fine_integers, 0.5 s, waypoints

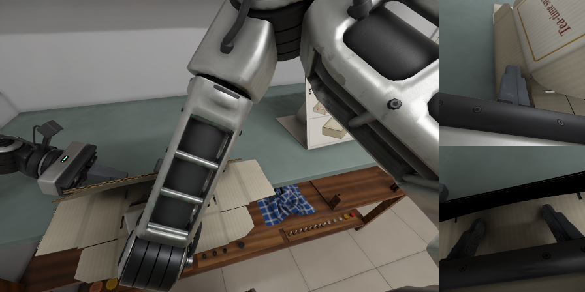R 361 47 18, 79 5 -61, 6 -100 0, 90. L 408 145 52, -17 -90 -40, -98 19 -1, 0. Base. Camera 120 -19 364, 73 -17 -67, -23 -97 0
36087,4733,1775,-27947,-827,-13726,9010,40785,14507,5170,13321,-16173,8813,0,0,0,0

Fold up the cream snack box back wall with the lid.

35904,4542,516,-28257,-843,-13113,9010,43568,15181,4813,13268,-16419,8491,0,-7,-1,-2
